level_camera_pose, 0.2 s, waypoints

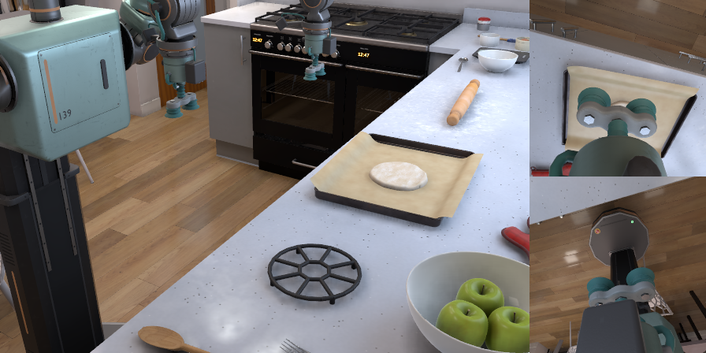R -152 361 987, 0 100 0, -52 0 -85, 40. L 119 411 1365, 0 100 0, 52 0 85, 40. Camera 668, 0 45 89, 100 1 0
R462590497500600500448500415040 L530603591500600500552500585040

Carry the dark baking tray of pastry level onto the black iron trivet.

R462595497 L530607591
